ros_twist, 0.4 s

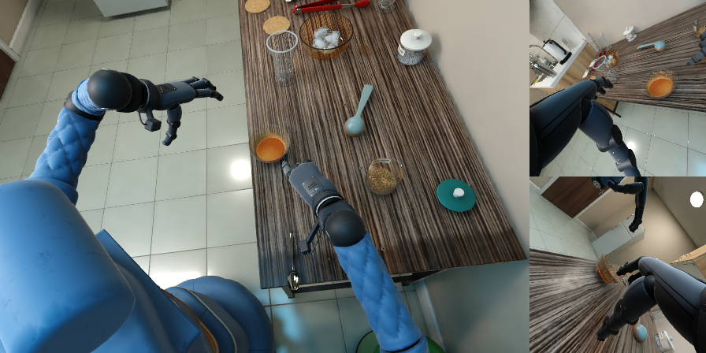R 597 -74 70, 42 30 -86, 18 89 41, 71, tips 17 -13 122, 29 105 124, 6 44 75, -13 40 66. L 528 203 175, 0 0 -100, -100 0 0, 96, tips 17 37 106, 32 -130 107, 6 -131 107, -21 -131 104. Camera 345 -272 741, 27 37 -89, 64 -76 -13

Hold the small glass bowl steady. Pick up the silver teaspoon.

right_twist: {linear: {x: -0.095, y: -0.025, z: -0.023}, angular: {x: -0.42, y: 0.35, z: 0.36}}
right_gripper: {position: 0.071}
right_thumb: {thumb_x: 0.000, thumb_y: 0.000, thumb_z: 0.000}
right_index: {index_x: 0.000, index_y: 0.000, index_z: 0.000}
right_middle: {middle_x: 0.000, middle_y: 0.000, middle_z: 0.000}
right_ring: {ring_x: 0.000, ring_y: 0.000, ring_z: 0.000}
left_twist: {linear: {x: 0.000, y: 0.000, z: 0.000}, angular: {x: 0.00, y: 0.00, z: 0.00}}
left_gripper: {position: 0.096}
left_thumb: {thumb_x: 0.000, thumb_y: 0.000, thumb_z: 0.000}
left_index: {index_x: 0.000, index_y: 0.000, index_z: 0.000}
left_middle: {middle_x: 0.000, middle_y: 0.000, middle_z: 0.000}
left_ring: {ring_x: 0.000, ring_y: 0.000, ring_z: 0.000}
